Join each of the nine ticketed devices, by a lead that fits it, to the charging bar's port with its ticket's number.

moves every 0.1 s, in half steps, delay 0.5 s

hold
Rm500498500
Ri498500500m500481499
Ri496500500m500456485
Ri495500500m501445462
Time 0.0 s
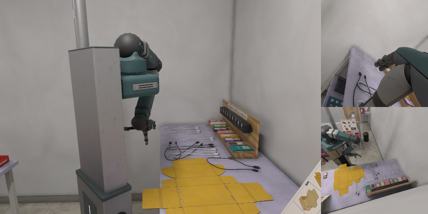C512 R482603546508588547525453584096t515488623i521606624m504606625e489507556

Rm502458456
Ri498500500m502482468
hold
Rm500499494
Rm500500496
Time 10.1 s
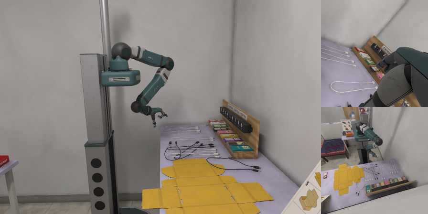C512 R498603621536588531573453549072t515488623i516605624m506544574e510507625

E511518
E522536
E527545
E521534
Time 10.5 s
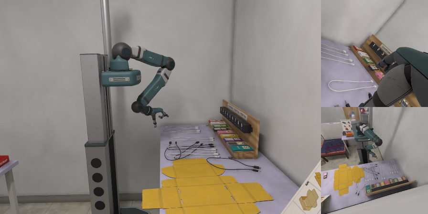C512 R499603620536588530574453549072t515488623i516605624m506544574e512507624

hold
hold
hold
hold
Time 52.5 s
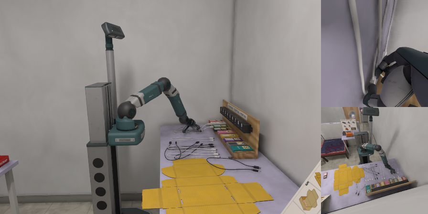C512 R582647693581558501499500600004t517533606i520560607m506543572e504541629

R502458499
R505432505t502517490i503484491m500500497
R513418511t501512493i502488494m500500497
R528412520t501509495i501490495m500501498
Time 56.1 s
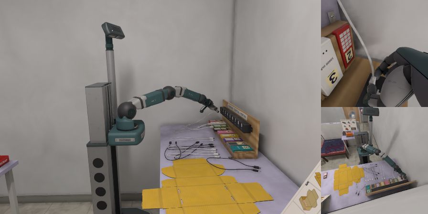C512 R622610707580559494508498600006t517532607i519560608m506545562e512557627

Rt502521488i503482488
R507502502
R515500500
R515500500
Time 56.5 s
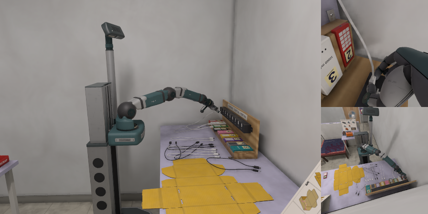C512 R623610707580559494509498600006t519532607i519559608m506545562e513558627

hold
hold
hold
Rt500518490i503484491
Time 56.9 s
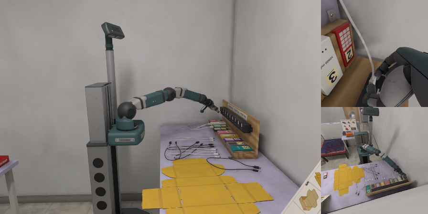C512 R623610707580559494509498600006t519532607i518559608m506545563e513559627

R500498500500500500500t500508497i501493497
Rt500499500i500501500
R498500501t500497500i499503500
R494500500500496492500t500495500i499505500
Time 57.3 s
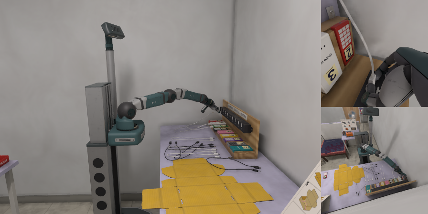C512 R624610707580559494509499600006t520532607i518559608m506545563e514562627

R488502501499492482500t500495501
R478504504499488471500t499499500i499504500m500499502
R474506503498488468500i500502500m500498506
R478506502497490472500t498502499m500498507
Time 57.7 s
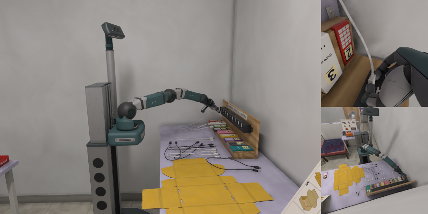C512 R624610707580559494509499600006t520531607i518559608m506545563e513561627

R484504500497494480500m500499507
R492502500499496490500m500500506
hold
hold
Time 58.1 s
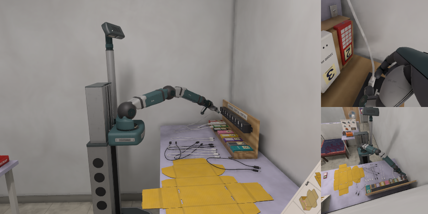C512 R622610707587549497504498600013t520526608i518564608m506545563e512554627

R502500499500500500500t499505500i500495500
Rm500500501
Ri501495500
R499500498i501495500
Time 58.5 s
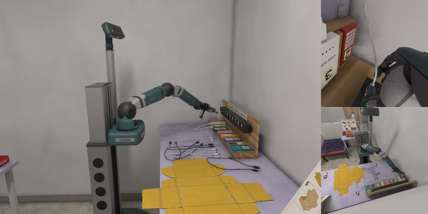C512 R618611708594535502498500600011t518528607i518565608m506543572e510550627

Rt501501500i501495500
Rt500502500i500495500
Rt500503500i500495500
Rt500503499i501495499
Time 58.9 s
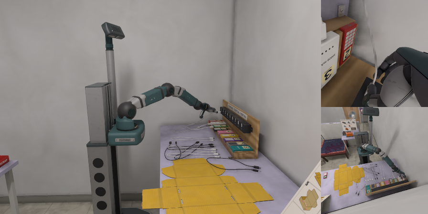C512 R619611708594534502498500600005t517532607i518562608m506543574e510551627

Rt500503499i501495499
Rt500503500i501495499
Rt500503500i500495499
Rt500505500
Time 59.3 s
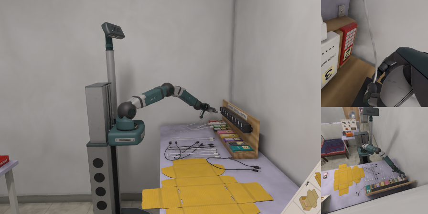C512 R619611708594534502498500600000t518534607i519556608m506543574e510550627

Rt500501499i500499499
Rt500506496i501494496m500500499
Rt501511493i502490493m500500497
Rt502514492i503487491
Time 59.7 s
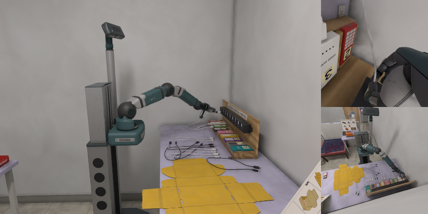C512 R619611708594534502498500600000t518537607i519552608m506543574e510550627

Rm500500497
R508498498m500500497
R516498498500502500500m500500497
R522500496m500500497
R528500495500502500500i502489493m500500497
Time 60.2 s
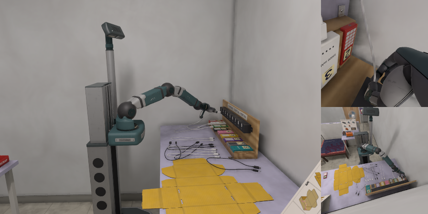C512 R619611708594534502498500600000t518538607i519551608m506543573e510550627

R528502495500502500500m500500497
R528500497t501512494m500500497
R528500497500502500500t501512495m500500497
R528500497m500501498
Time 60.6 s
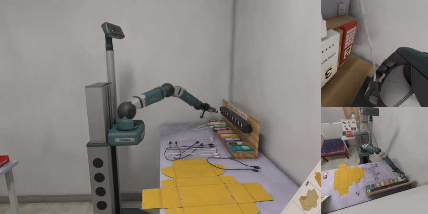C512 R620611708594534501499500600000t518538606i519550607m506543569e511552627

R526500497
Rm500501499
Ri501489497m500501499
R522500498t500505500i500496500m500500502
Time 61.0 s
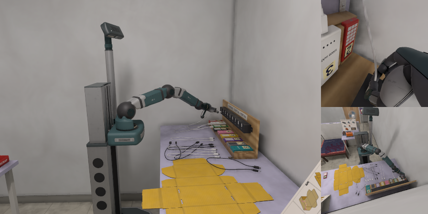C512 R621611707594534500500500600000t519538604i520550605m506543566e511554627

R518500499t499495504i499508503m500499507
R515500502t499490502i498516504m500499507
R509500504t498486504i497516504
R504498507500500500500t498485506i497517506m500500506
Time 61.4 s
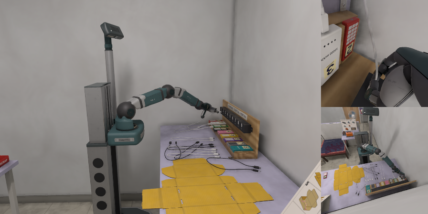C512 R622611706594534500500501600000t519539603i520550604m506544563e512554627

R500496508t497487506i496515506
R493482506502500506500t499496502i497513506m500500502
R479466506502502514500t500501499i500500501m500500501
R469454502503506532500t501503499i501495499
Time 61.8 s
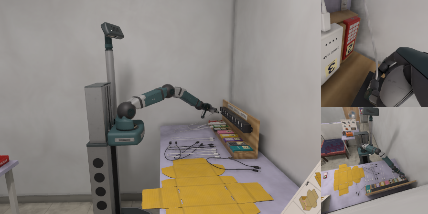C512 R622611705594534500500501600000t519538602i520555603m506544569e512553626

R467458501503512549500
R472466497502514547500i500497499
R480474495501512535500
R491488496499506519500
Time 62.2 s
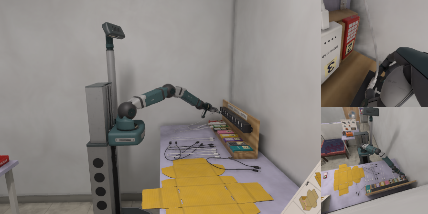C512 R622610706593536500500500600021t517523608i516573609m506543574e511551626

R499496498500502506500
R503500497
hold
hold
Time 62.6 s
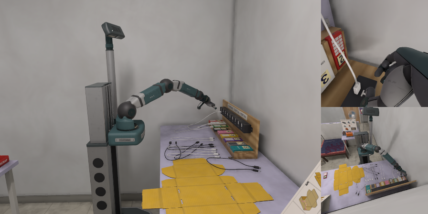C512 R615602706579561495507499600015t517526607i517569608m506543574e508543626

hold
R481502507500498500500
R463506516500494500500
R443510526500492500500
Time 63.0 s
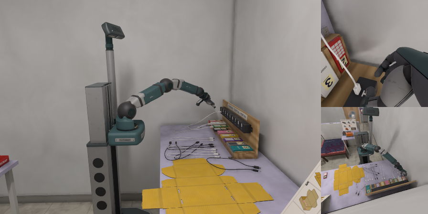C512 R613600706574567493510500599015t517526607i517568608m506543574e508543625

R430516531500490500500
R426522532500490500500
R428530533500490500500
R436544531500490500500
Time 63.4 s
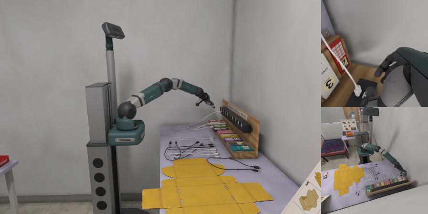C512 R611601707574567494509500600015t517526607i517568608m506543574e507542626

R444552531500490500500
R450558530498492501500
R458558528498492501500
R466550521500494500500
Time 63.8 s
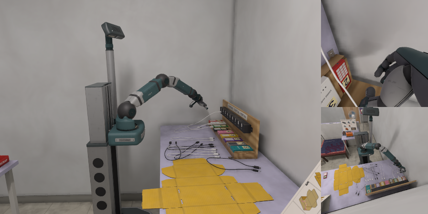C512 R596605713574567499502500600015t517526607i517568608m506543574e502535627

R475538515
R486520508
R495506503
R499498502500500500500
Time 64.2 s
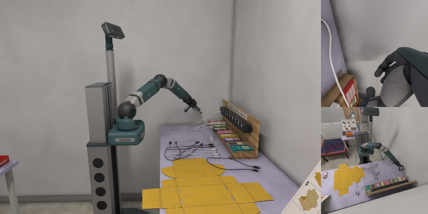C512 R585616720574567503495500600015t517526607i517568608m506543574e498536631

R500498500
R500502500
R508518506500496492500
R515540509502494483500
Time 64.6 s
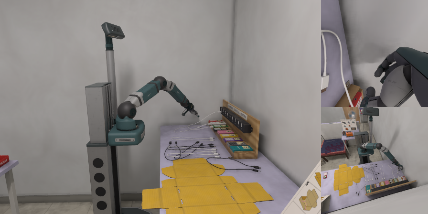C512 R581623723574567505493500600015t517526607i517568608m506543574e498539634

R515564500502496485500
R510576489501498489500
R505572472
R502560462499504498500
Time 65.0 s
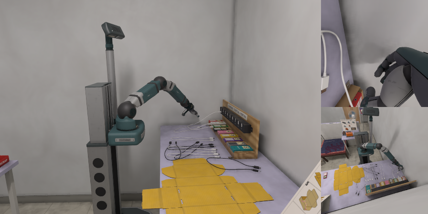C512 R581623723575566506492500600015t517526607i517568608m506543574e498539634

R500548469
R500540484
R500524494
hold
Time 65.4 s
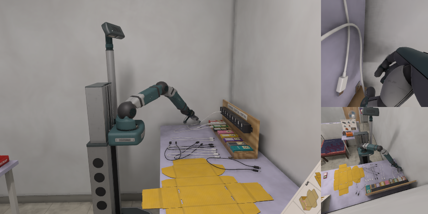C512 R584637723580559508489500599015t517526607i517568608m506543574e500549636

hold
hold
Rt501503500i501495500
R498500501
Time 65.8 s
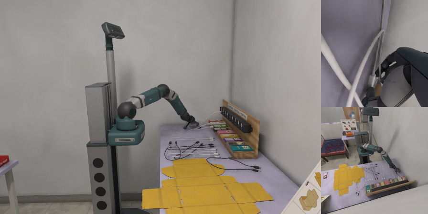C512 R584647717581559507491500600015t517526607i517568608m506543574e503553636

Ri501495500
R500500500t500503500i500494500
Rt500498500
Rt500502499i500496498
R500500500t501511495i502490494m500500497
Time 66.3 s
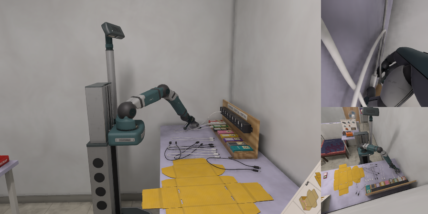C512 R584647717581559507491501600013t517527607i517566608m506543574e503554636

Rt502519491i503484490
Rt502515493i503487493m500500497
Rt501511495i501490495m500500497
Rt501509496i500492497m500500497
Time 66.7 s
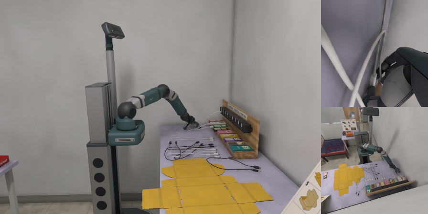C512 R584647717581559507491500600009t517528607i518561609m506543574e503554636

Rt501510495i502490496m500500497
Rm500500497
R500498500m500500497
R500480500m500500497
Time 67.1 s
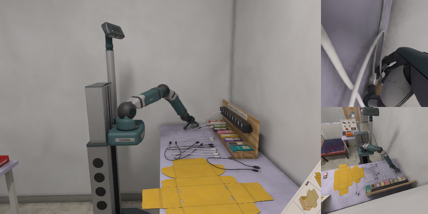C512 R584647717581559507491500600005t517531607i519559607m506543571e503554636

R500454500m500500497
R494430500
R487418497
R481412497500498500500m500501499
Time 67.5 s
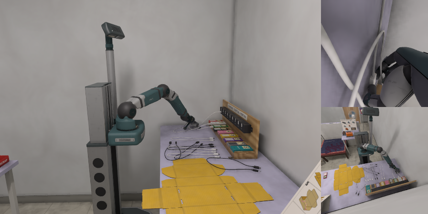C512 R584647717581559507491500600005t517532607i519559608m506543567e503554636

R476414494
R471416493500498500500t501511494i501489494m500501499
R473418491m500501499
R488420476t502510495i502490495
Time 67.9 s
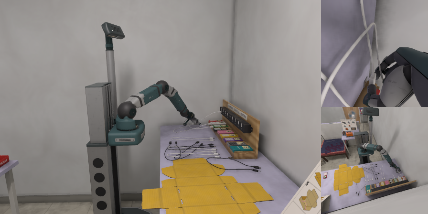C512 R583636717581559507491500600005t517532607i519559608m507544564e501547635

R510426458500504500500t501510495
R537446438500510500500
R561466426501514498500
R572480419501516498500i501490495
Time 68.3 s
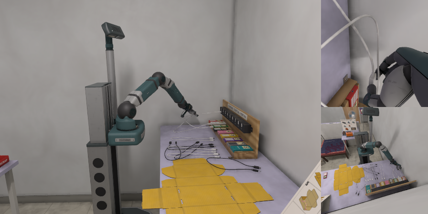C512 R577618716581559509489500599005t517532607i518559608m506545563e495532631

R573484415501516498500
R570482411499516498500
R567484410499516498500
R571492423501516498500
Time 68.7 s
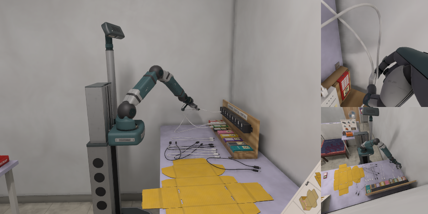C512 R581604706581558505494500600006t517532607i519559608m506545562e492520623

R575498441501514498500
R567506466499510498500
R554510486500506500500t501511494i501489494
R532506496
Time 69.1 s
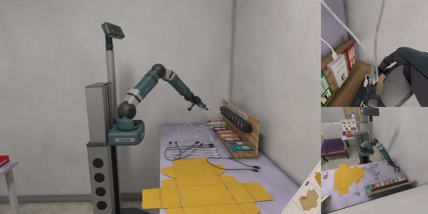C512 R596600687582557495506500600006t517532607i519559608m506545562e496518616

Rt501510495i501490495
R500498500
hold
R502502499
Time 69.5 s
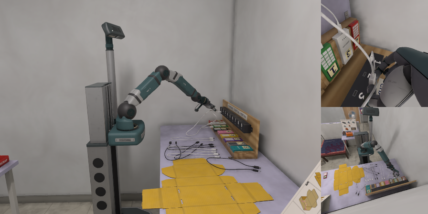C512 R610600677582556488515499599006t517532607i519559608m506545562e502521612

R510520499498500501500
R521538501499502502500
R529546501
R533540500501502502500
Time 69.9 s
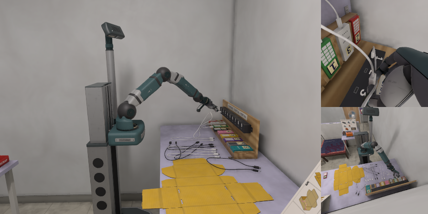C512 R613601677582556488516499599006t517532607i518559608m506545562e504523612

R533522500500502500500
R529508501500502500500
R516500500
hold
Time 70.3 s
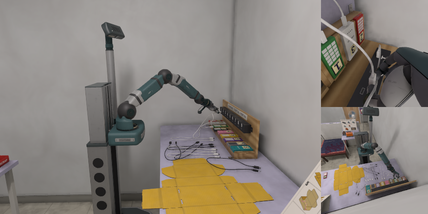C512 R616606677581557486517500599006t517532607i518559608m506545562e506527613

hold
hold
R506500500
R513500501
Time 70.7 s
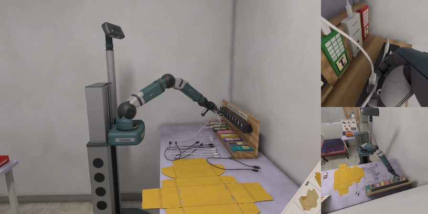C512 R622611677581557485518500598006t517532607i518559608m506545562e511535615

R515500500501502502500
R513500501
Rt501511494i502489494
R506500500t501513493i502487493
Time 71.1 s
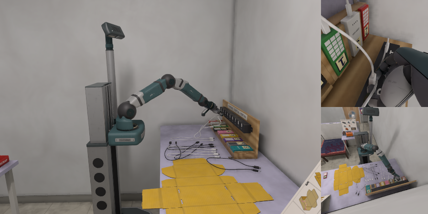C512 R623611677581557485518500598006t517532607i518559608m506545562e511535615

Rt501515491i503485492
Rt502517490i504484490
Rt502520488i504481488
R511500501t502521487
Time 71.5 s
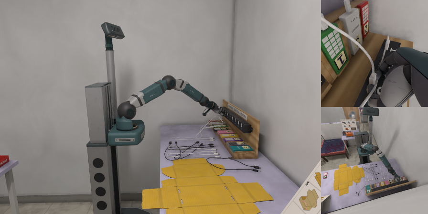C512 R625611677580558484519500598006t518531607i518559608m506545562e512537615

R517502502
hold
hold
hold
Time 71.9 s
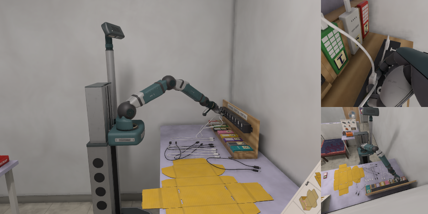C512 R625610677580558484519500598006t518531607i518559608m506545562e513537615

hold
R504502501t500520488i503483490m500500501
R500500500t499512493i501492495m500499505
Rt498502498i499503499m500498508
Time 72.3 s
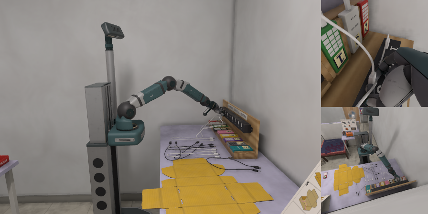C512 R626610677580557484519500598006t520531608i519558607m506545562e513538615

R500500500499500498500t498497500i499507500m500497509
R496500501498496492500t498496500i499508501m500500506
R486502504498494484500t498496500i499507501m500501504
R476504504498490476500t499498498i499505500m500501502
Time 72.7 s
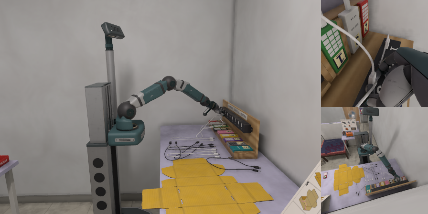C512 R626610677580557484519500598006t519531608i519558608m506545563e513538615

R470506504496488470500i500501500
R474506503495490474500t500501499i500499500
R482504501497494480500i500498500
hold
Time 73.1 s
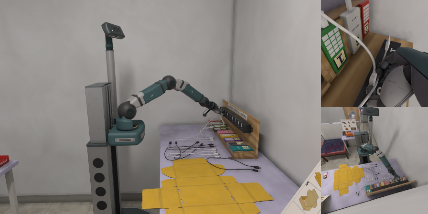C512 R625611677583554485517500598011t517528608i518565608m506543573e513537615

hold
R500500500500500500500t501500500
hold
Rt501504500i501495500
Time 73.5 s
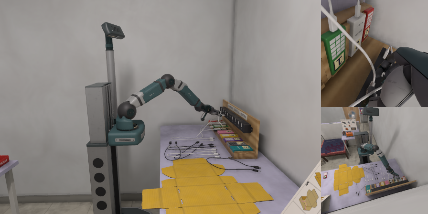C512 R620611678592537490510500599013t517527606i517567608m506543574e511535616

hold
Rt500504500i501495500
Rt500503500i501495500
Ri500495500
